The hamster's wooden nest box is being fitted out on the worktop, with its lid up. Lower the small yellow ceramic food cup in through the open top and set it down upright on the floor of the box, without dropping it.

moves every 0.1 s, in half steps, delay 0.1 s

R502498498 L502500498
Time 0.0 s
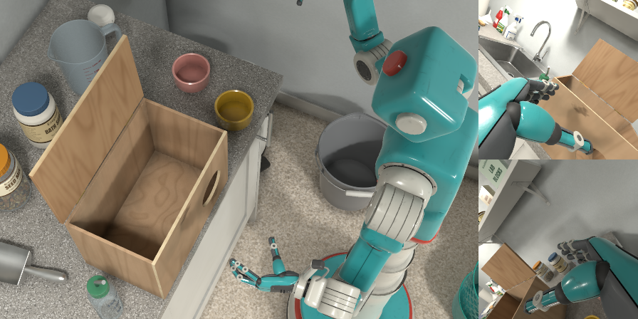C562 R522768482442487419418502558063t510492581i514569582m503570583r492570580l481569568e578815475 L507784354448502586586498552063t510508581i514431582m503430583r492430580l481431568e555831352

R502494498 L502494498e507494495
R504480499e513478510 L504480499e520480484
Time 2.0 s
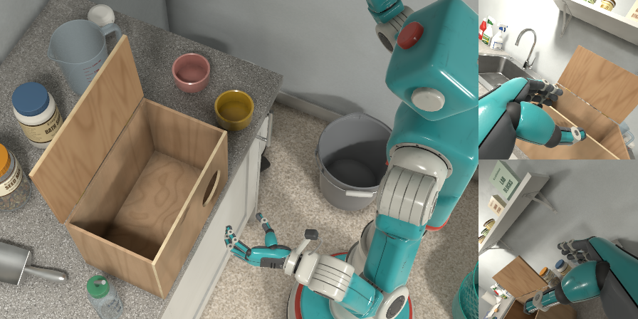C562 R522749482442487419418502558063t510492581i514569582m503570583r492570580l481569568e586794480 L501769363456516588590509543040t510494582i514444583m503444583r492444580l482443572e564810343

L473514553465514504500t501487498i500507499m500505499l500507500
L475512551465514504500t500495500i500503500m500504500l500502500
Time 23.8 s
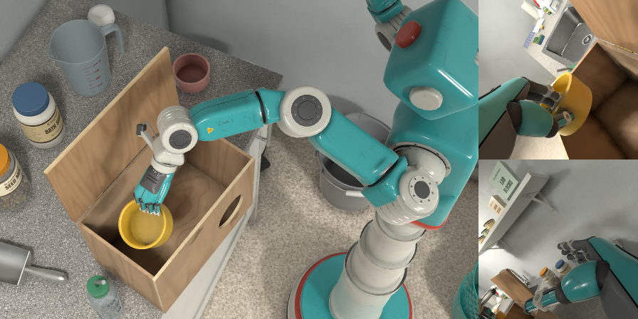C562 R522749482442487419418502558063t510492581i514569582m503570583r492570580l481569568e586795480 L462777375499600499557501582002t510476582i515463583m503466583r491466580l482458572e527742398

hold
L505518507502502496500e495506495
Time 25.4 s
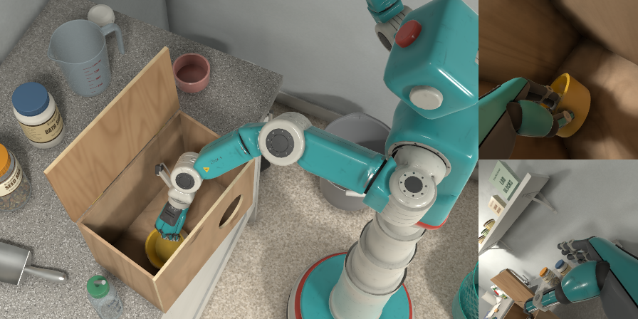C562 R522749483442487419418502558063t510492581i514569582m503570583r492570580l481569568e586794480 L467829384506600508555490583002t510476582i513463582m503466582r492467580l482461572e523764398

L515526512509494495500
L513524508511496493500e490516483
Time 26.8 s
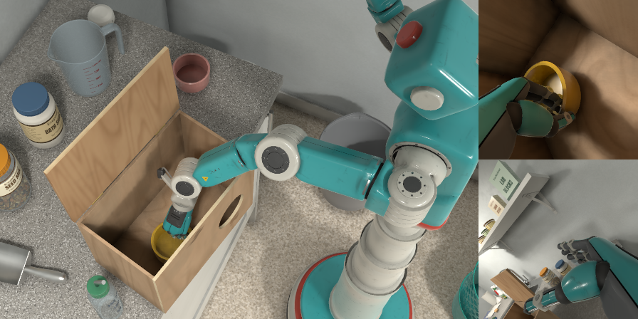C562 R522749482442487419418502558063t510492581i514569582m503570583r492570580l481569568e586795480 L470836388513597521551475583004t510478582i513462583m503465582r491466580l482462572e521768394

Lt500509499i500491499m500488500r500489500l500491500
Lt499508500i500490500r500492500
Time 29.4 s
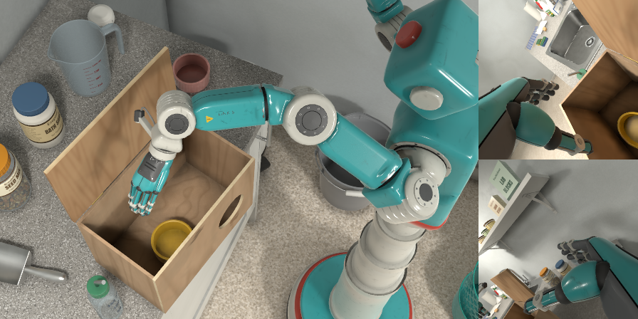C562 R522749482442487419418502558063t510492581i514569582m503570583r492570580l481569568e586795480 L463766375500600499557501582063t510508581i514431582m503431583r491430580l481431567e528735392

hold
hold
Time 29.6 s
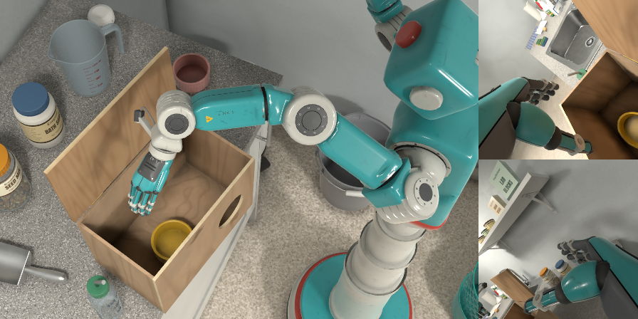C562 R522749483442487419418502558063t510492581i514569582m503570583r492570580l481569568e586795480 L463766375500600499557501582063t510508581i514431582m503431583r491430580l481432568e528735392

hold
hold
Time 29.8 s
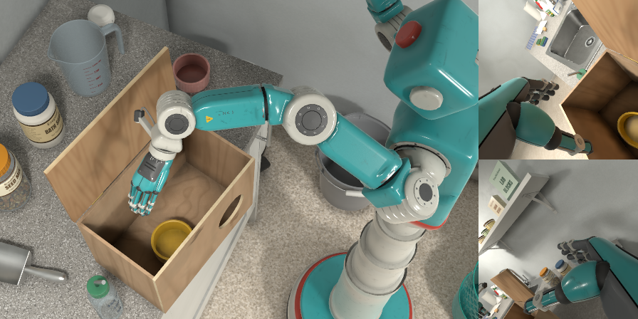C562 R522749482442487419418502558063t510492581i514569582m503570583r492570580l481569568e586795480 L463766375500600499557501582063t510508581i514431582m503431583r491430580l481432568e528735392

hold
hold
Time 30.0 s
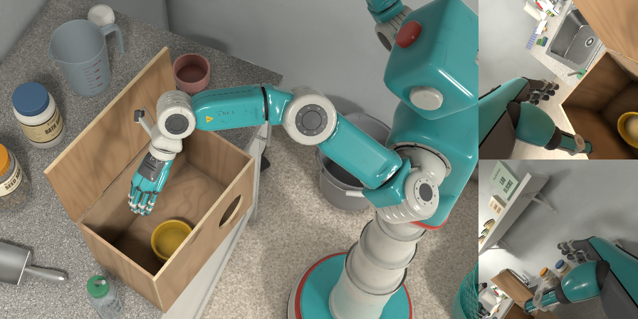C562 R522749482442487419418502558063t510492581i514569582m503570583r492570580l481569568e586795480 L463766375500600499557501582063t510508581i514431582m503431583r491430580l481432568e528735392

hold
hold
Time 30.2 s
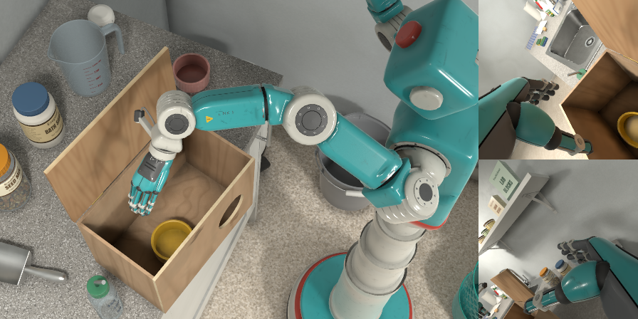C562 R522749483442487419418502558063t510492581i514569582m503570583r492570580l481569568e586795480 L463766375500600499557501582063t510508581i514431582m503431583r491430580l481432568e528735392

hold
hold
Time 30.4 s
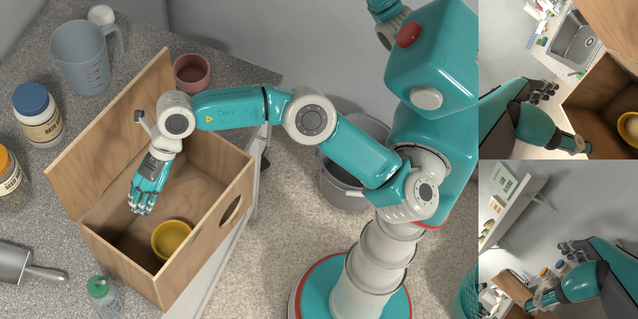C562 R522749483442487419418502558063t510492581i514569582m503570583r492570580l481569568e586795480 L463766375500600499557501582063t510508581i514431582m503431583r491430580l481432568e528735392

hold
hold
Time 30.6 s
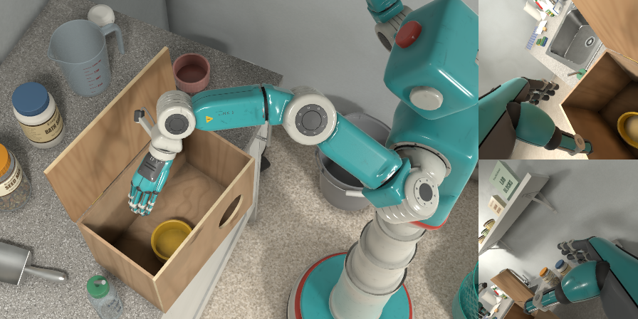C562 R522749483442487419418502558063t510492581i514569582m503570583r492570580l481569568e586795480 L463766375500600499557501582063t510508581i514431582m503431583r491430580l481432568e528735392

hold
hold
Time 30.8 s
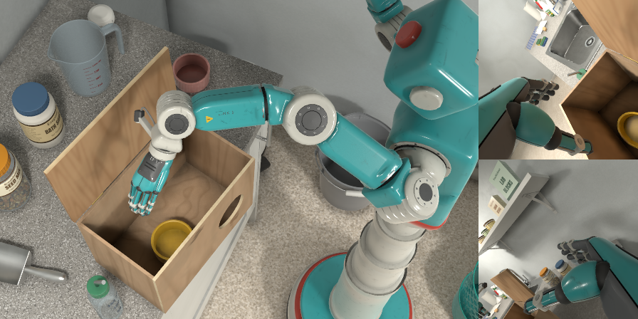C562 R522749483442487419418502558063t510492581i514569582m503570583r492570580l481569568e586795480 L463766375500600499557501582063t510508581i514431582m503431583r491430580l481432568e528735392

hold
hold
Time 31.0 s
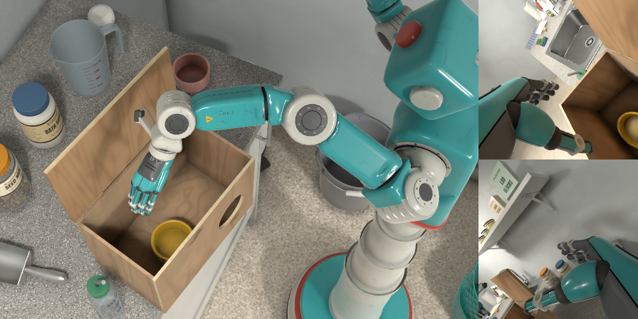C562 R522749483442487419418502558063t510492581i514569582m503570583r492570580l481569568e586795480 L463766375500600499557501582063t510508581i514431582m503431583r491430580l481432568e528735392

done
